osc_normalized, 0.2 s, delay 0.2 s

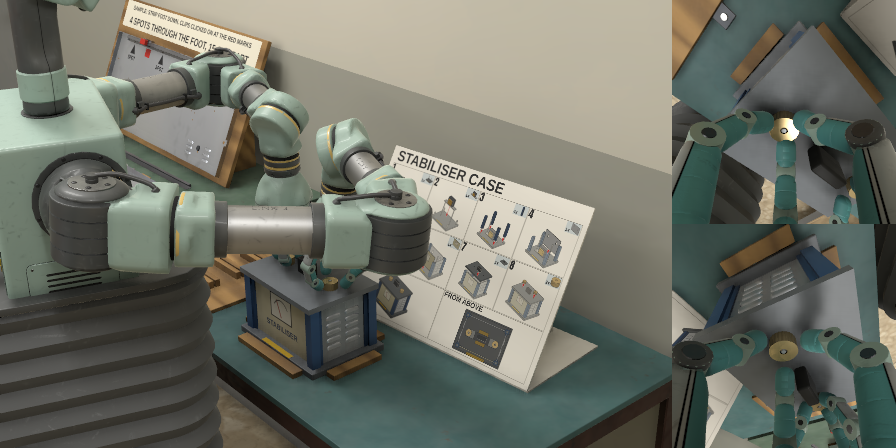R 425 9 146, -6 19 -98, -79 59 17, 33, tips 0 -25 146, 21 12 147, -21 13 146. L 389 125 142, 0 0 -100, 100 3 0, 19, tips 0 18 146, 14 -10 146, -16 -7 146. Base. Camera -61 -1397 909, 30 86 -41, 94 -35 -3

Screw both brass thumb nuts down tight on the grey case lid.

[0.000, 0.000, 0.000, 0.000, 0.000, 0.000, 0.54, 0.000, 0.000, 0.000, 0.000, 0.000, 0.000, 0.000, 0.000, 0.000, 0.000, 0.000, 0.000, 0.000, 0.008, -0.158, 0.95, 0.000, 0.000, 0.000, 0.000, 0.000, 0.000, 0.000, 0.000, 0.000, 0.000, 0.000, 0.000]
